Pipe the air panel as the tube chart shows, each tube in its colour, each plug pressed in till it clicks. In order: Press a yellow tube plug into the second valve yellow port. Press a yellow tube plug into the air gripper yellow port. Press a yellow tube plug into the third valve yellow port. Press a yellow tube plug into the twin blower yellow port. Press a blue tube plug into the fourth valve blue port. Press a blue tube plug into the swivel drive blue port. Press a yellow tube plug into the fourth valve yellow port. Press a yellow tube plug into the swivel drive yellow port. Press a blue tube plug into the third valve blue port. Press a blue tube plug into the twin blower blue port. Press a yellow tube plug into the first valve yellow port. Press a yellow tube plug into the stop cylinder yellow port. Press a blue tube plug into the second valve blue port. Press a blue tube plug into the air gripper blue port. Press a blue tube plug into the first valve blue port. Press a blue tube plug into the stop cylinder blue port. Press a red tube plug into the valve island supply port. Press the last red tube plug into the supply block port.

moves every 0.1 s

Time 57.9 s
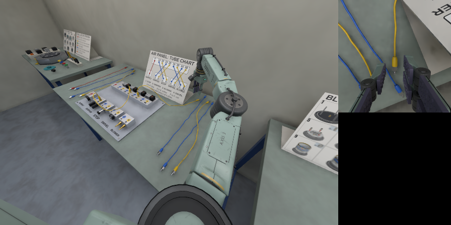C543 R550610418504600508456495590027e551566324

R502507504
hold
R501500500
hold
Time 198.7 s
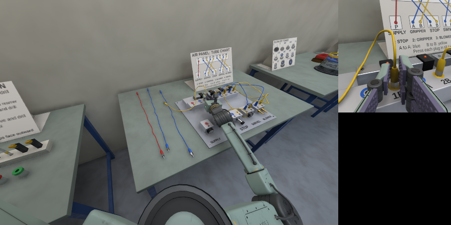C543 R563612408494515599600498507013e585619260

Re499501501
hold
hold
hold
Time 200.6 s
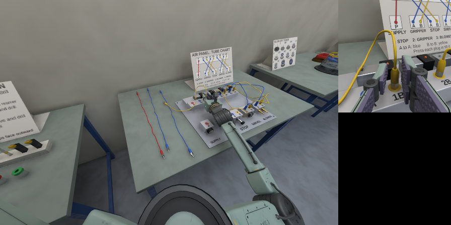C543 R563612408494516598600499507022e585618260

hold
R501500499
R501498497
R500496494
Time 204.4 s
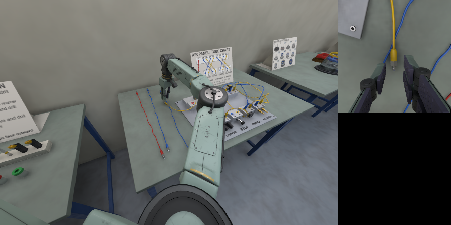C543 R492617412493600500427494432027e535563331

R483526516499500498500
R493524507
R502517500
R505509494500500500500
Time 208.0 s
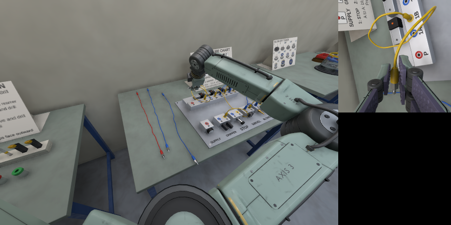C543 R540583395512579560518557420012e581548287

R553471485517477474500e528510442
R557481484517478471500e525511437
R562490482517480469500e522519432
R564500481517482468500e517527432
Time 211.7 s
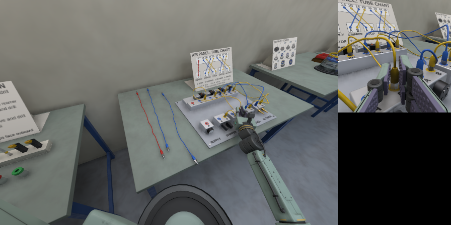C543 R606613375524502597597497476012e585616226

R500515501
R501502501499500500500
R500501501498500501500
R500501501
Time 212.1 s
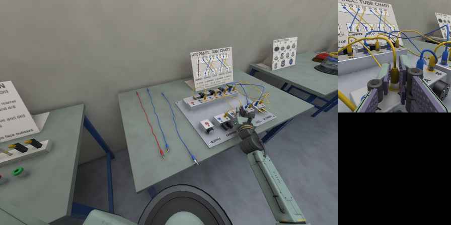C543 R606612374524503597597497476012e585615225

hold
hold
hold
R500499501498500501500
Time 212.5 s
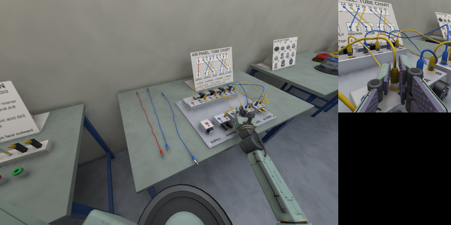C543 R606612375524503597597497476012e585614225

R500497501
hold
hold
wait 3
R500499500
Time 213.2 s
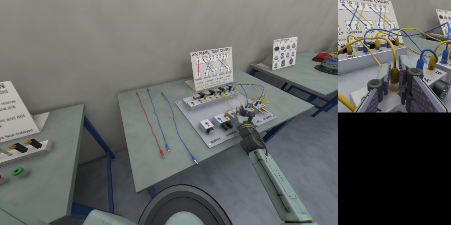C543 R606612375524506597597498476012e586611225

R500500500501500500514
R500501500501500500509
hold
R500502500
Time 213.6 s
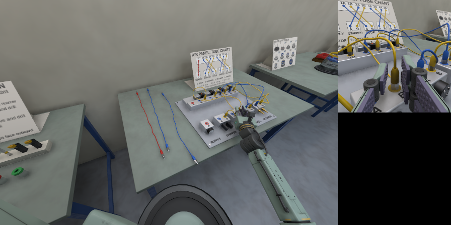C543 R606612375524505597597498476021e586612225

hold
R499499497
R499497494
R498493490497500501500
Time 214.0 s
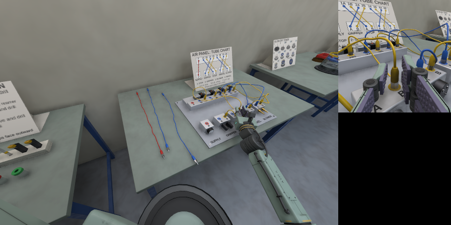C543 R605612374524505597597498476021e586612224

R496489486493500502500
R496484482487500502500e515429485
R495482480482499504500e512407489
R496484484484500504500e506422493
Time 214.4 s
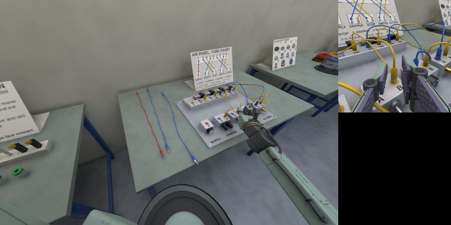C543 R603606366524522595597497476021e591585218

R498492492491500502500e500472497
Re499512499
Re499525499
Re497529500
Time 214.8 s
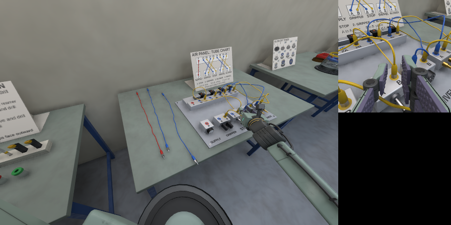C543 R603603364523530592597497477021e591582217

R500499500500500500505e497530500
R499488494492500500500e500493501
R497473486480499500500e504446502
R488463480474498499500e501421504
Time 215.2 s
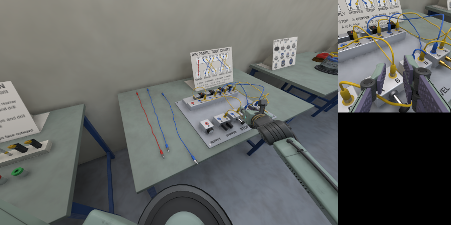C543 R603599361523542588597494477026e591579217

R480464478473496497500e494418506
R470477476475494495500
R461489473476493494500
R451502469475493494500e493468508
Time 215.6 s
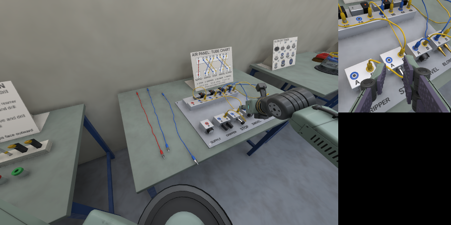C543 R590588351521570568598481490026e587551219

R444511467475492495500e501489515
R442515466475491496500e504494520
R442515466476490497500e507499527
R444514467477490499500e510507535
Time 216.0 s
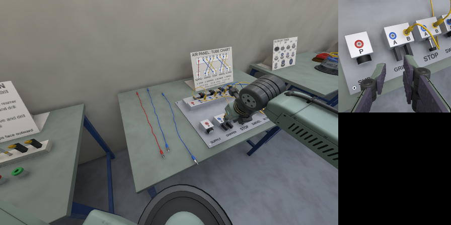C543 R566593336519588543596474510026e588547226

R444514467476490500500e508502540
R445514468477490500500e506502546
R444513468477490501500e503498549
R449517471479490502500e499494546
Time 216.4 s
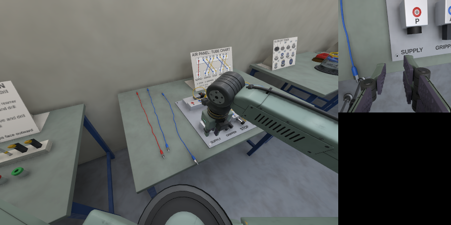C543 R542598322515598514593481533026e591548244

R456523474481491502500e496493542
R467526480486494502500e497499533
R480526488492497502500e499505523
R491522496496499502500e501507512
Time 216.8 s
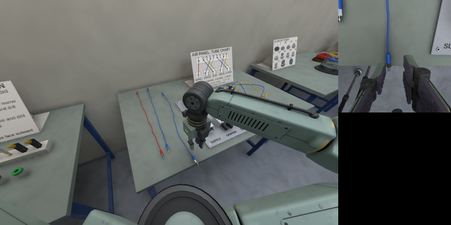C543 R528608313512599495589491545026e590547258

R497517499498499501500
R499509500
R500503500
hold
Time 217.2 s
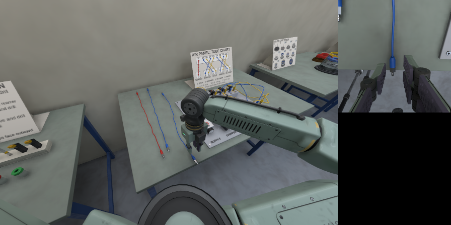C543 R527613313512599494589493546026e590548260

hold
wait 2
R500499500
hold
hold
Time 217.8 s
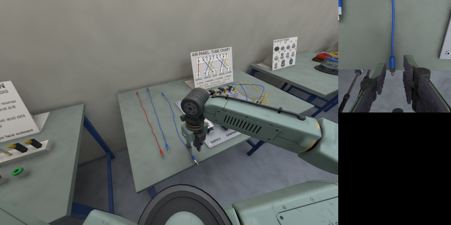C543 R527613313512599494589493545026e590548260

R502512497
R503524495500499500500
R502530495e504513500
R500529497e503510502
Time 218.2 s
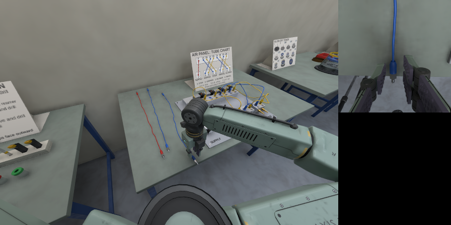C543 R528623311512599494588493546026e591553259

R500522499
R500512500
R500504500
R500502500500500500474
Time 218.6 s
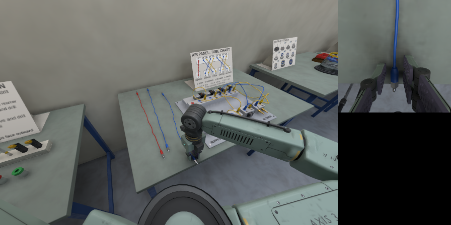C543 R528627311511599494588493546026e592555261

hold
hold
R501502500
hold
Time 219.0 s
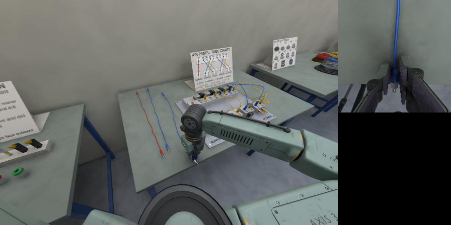C543 R528627311511599494588493546013e592555261

hold
hold
hold
hold
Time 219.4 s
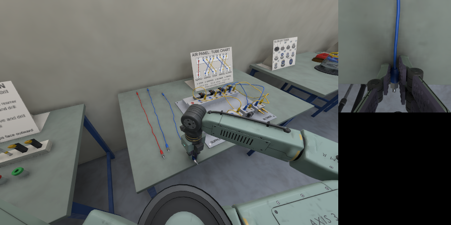C543 R528627311511599494588493546012e592555261

hold
R501496500
R501490501
R501481502502501500500
R502472503504501500500e498488488
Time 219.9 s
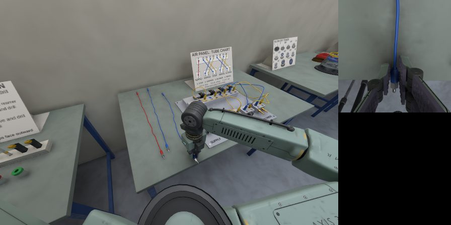C543 R528623312511599495589492546012e592554259

R505460506507502500500e498485481
R508450510509503501500e498486476
R510445512512503501500e498489473
R511441515515504501500e497490473
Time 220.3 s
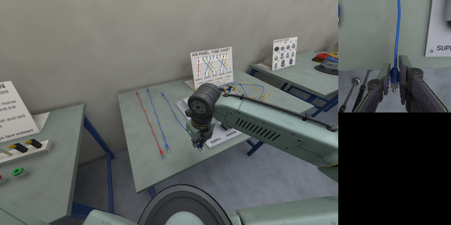C543 R531603315511599508590487541012e591548249

R513438517517504501500e497493475
R514440518516504501500e498495481
R515441519516504502500e497495486
R514446519515504502500e498496490
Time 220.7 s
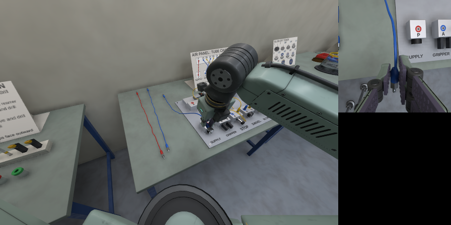C543 R537577323510595531593480531012e590545241

R515449522516504502500e499498493
R516454526518504502500e500502495
R518468533520504503500e504511497
R518485539520504504500e507519500
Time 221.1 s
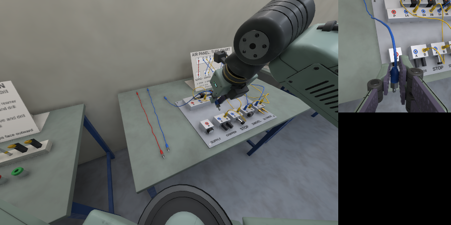C543 R543558334509584553595477521012e590546239

R520501548520504505500e510528505
R521513554520503505500e510534509
R521519556519503504500e510538513
R520520553517502504500e508538515
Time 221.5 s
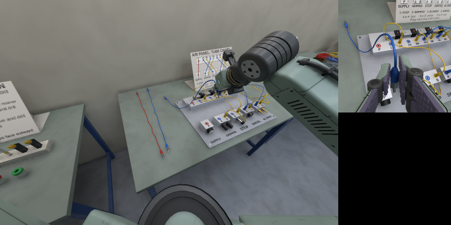C543 R552562356506568573597480510012e594559243

R520520554517502505500e506539517
R522520556518502505500
R522521557518502505500
R522522557518501506500
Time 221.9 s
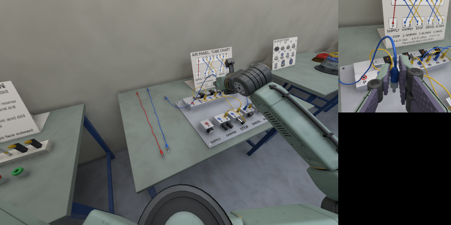C543 R561570379504548588599486503012e596577251

R521521555517501506500
R520521553516501505500
R518524547514500504500
R516530542513500504500
